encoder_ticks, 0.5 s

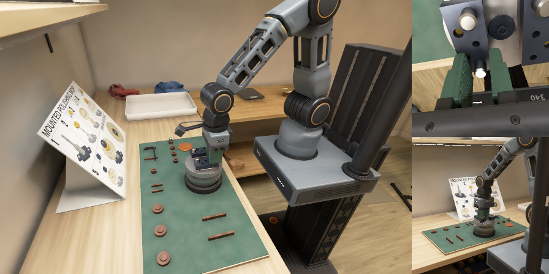R joints -12 10 126 0 44 10, 400 70 131, -1 0 -100, 3 -100 0, 22. Torso joints 532. Base. Camera 552 580 526, -20 -83 -52, -97 22 2
1916,2163,3485,2050,2550,2160,22,532,0,0,2048

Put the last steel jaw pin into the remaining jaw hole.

1956,2135,3457,2049,2605,2120,25,532,0,0,2048
